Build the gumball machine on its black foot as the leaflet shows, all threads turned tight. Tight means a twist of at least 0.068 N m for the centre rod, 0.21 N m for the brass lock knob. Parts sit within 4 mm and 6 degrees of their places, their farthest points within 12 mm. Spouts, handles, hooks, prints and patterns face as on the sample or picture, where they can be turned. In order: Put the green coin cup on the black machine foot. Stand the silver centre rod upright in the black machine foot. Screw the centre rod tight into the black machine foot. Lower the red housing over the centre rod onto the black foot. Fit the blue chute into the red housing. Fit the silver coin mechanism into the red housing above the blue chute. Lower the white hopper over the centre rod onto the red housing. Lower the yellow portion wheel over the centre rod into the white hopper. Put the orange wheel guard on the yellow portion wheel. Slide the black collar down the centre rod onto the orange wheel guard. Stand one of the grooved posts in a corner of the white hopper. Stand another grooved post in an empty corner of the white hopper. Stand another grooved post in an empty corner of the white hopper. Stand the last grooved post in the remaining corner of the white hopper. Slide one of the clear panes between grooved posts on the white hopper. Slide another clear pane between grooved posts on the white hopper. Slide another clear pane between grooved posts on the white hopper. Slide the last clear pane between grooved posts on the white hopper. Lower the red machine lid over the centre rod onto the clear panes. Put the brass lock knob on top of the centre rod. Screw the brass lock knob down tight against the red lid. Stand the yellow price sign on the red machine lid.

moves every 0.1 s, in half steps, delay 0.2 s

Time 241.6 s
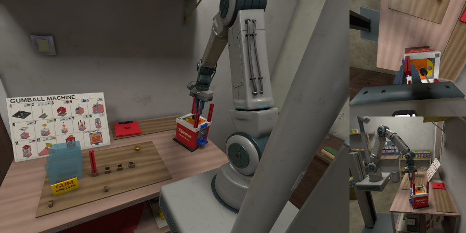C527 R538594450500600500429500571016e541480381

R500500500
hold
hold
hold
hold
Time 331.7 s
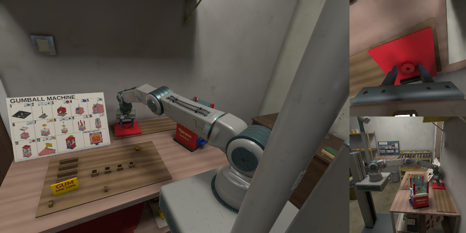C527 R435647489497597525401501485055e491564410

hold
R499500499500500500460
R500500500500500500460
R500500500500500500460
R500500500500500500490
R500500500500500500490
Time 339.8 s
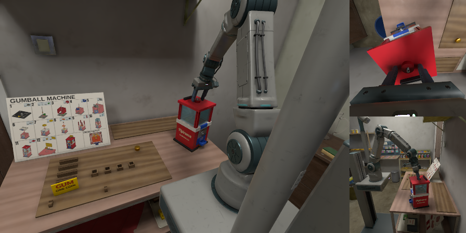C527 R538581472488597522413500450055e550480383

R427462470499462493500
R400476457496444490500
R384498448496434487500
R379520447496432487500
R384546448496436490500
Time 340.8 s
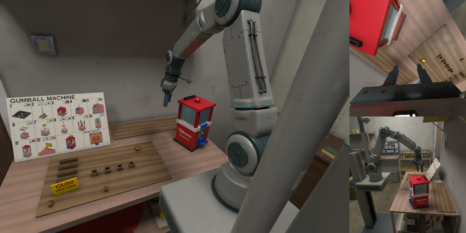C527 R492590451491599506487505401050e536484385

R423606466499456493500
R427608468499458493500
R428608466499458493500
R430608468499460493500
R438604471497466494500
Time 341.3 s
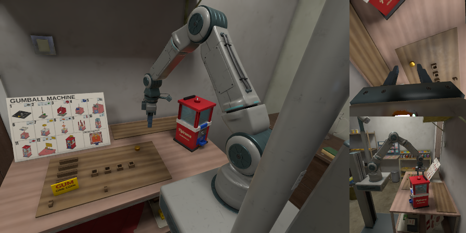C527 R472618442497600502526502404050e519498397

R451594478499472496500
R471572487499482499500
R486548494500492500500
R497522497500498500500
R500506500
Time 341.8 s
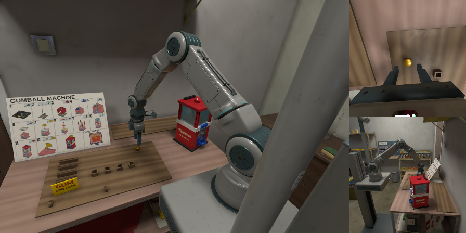C527 R461639437501600500546499411050e507513403

hold
R501500501
hold
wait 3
R500520503
R500540503
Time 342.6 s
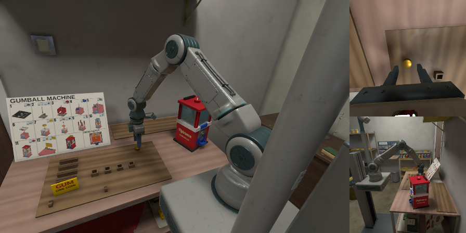C527 R461640438501600500546500411050e506514403

R500552503
R500546500
R500528500
hold
hold
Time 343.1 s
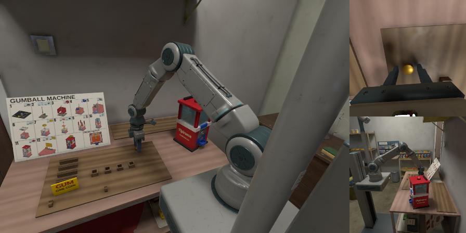C527 R461650438501600500546499411050e503521406

R501500499500500500460
R500500500500500500460
R500500500500500500469
hold
hold
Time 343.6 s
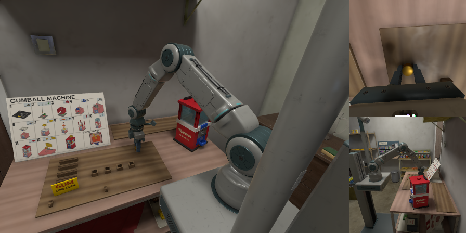C527 R461650438501600500546500411029e503521406

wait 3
R500480500
R503458500500498500500e510468485
R515426507500494500500
R535404513500490500500
R555390525500484500500
R570390530500478500500
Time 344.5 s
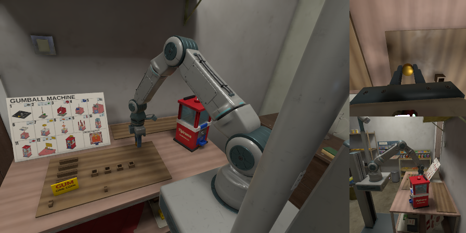C527 R464637439501600500550500413029e509511403

R577392534500476500500
R580392537500476500500
R580392537499476499500
R581394535499476499500
R581394535500476500500
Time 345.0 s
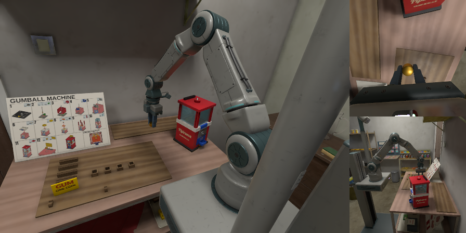C527 R484609448500600500566500425029e530494399

R581394535500474500500
R583396537500474500500
R584400538499474499500
R590406541500472500500
R597414543500470500500
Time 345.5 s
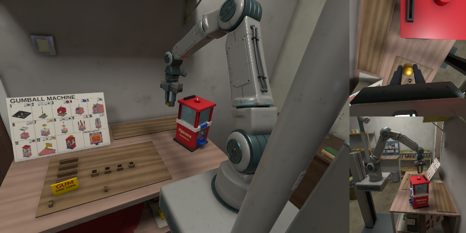C527 R505583457500600500581500442029e547484391

R601434544500468500500
R601456547500468500500
R597488546500470500500
R586512540501474499500
R558528525501482499500
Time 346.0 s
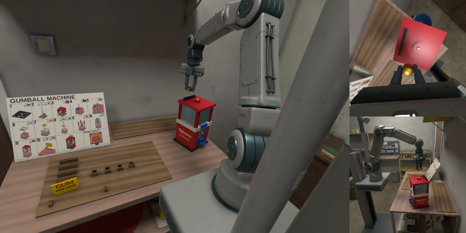C527 R530568469500600500594500466029e558483389

R529530513501490499500
R510522504
hold
hold
hold
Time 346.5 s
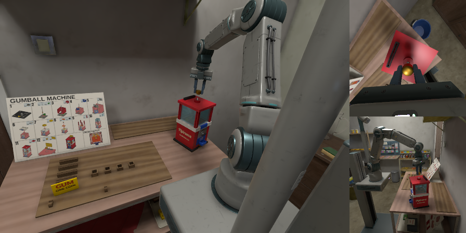C527 R538574472501600501597500474029e561484392

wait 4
R500500500
R500504500
R500508500
R500510500
R500510500
R500508500
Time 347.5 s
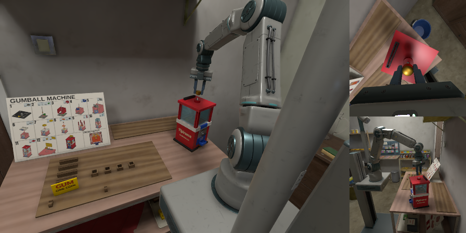C527 R538575472501600501597500474029e561485393

R500508500
R500508500
R500510500
R501510501
R500510500
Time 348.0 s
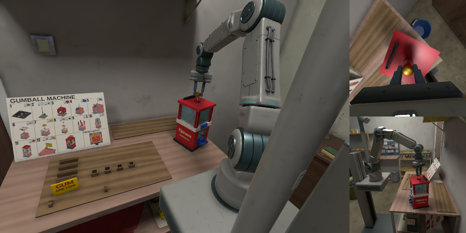C527 R538577472501600501597500474029e561485394

R500508500
R500508500
R500510500
R500512500
R500510500
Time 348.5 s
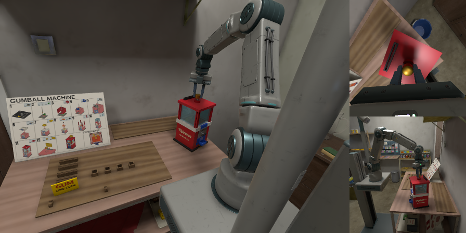C527 R538580472501600501597500474029e561486395

R500500500
hold
hold
hold
hold
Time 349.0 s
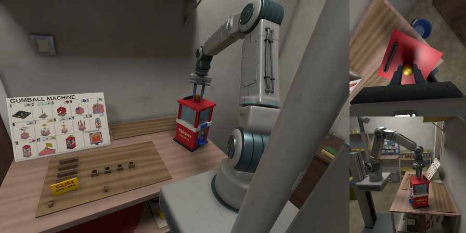C527 R538581472501600501597500474029e561486395

hold
R500500500500528500500
R500500500499560501500
R500500500499592501500
R500500500500610500500
R499500501501620501500
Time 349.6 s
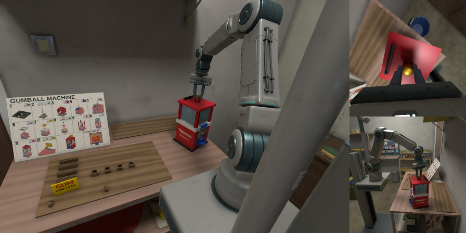C527 R538581472501600500586500449029e559486395

R499500501501622501500
R499500501501624501500
R499500501501624501500
R499500501501622501500
R499500501501622501500
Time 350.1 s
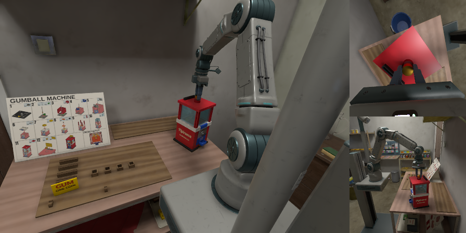C527 R538581472501600500497500400029e552485394

R499500501501622501500
R499500501503622500500
R499500501503622500500
R500500503503624500500
R500500503503624500500
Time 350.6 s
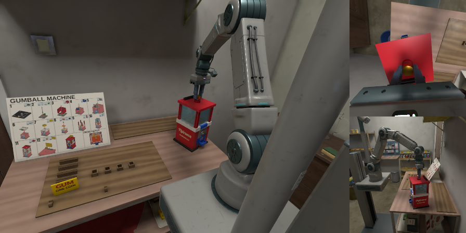C527 R538581472501600499410500456029e546485393

R500500503503622500500
R499500501503622500500
R499500501503622500500
R500500503501622501500
R500500503501622501500
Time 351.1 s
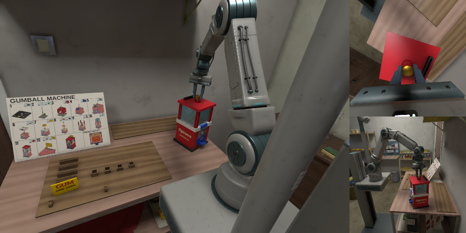C527 R538581472501600500419501559029e539486392

R499500501500624500500
R499500501500624500500
R499500501501622501500e460510496
R499502501501622501500
R499502501500622500500
